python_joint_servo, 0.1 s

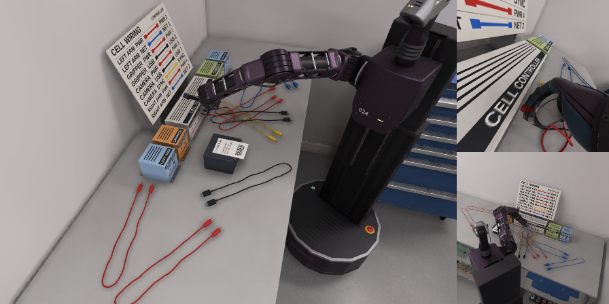R joints 108 13 137 70 -1 52 -57, 429 -526 54, 10 -18 -98, -85 -52 0, 7, tips 13 29 104, 20 49 105, 6 49 105, -9 35 47, -18 36 43. Torso joints 633. Base. Camera 993 237 831, -45 -51 -73, -74 67 0
arm.servo_j([1.883, 0.222, 2.386, 1.222, -0.015, 0.907, -1.001])
arm.gripper.move(0.007)
arm.move_thumb(0.013, 0.029, 0.104)
arm.move_index(0.020, 0.049, 0.105)
arm.move_middle(0.006, 0.049, 0.105)
arm.move_ring(-0.009, 0.035, 0.047)
arm.move_little(-0.018, 0.036, 0.043)
torso.move(0.633)
base.move(0.000, 0.000, 0.000)

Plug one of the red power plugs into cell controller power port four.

arm.servo_j([1.865, 0.219, 2.359, 1.200, 0.027, 0.919, -1.032])
arm.gripper.move(0.000)
arm.move_thumb(0.016, 0.041, 0.100)
arm.move_index(0.019, 0.043, 0.103)
arm.move_middle(0.005, 0.043, 0.103)
arm.move_ring(-0.009, 0.036, 0.046)
arm.move_little(-0.018, 0.036, 0.042)
torso.move(0.632)
base.move(0.000, 0.000, 0.001)
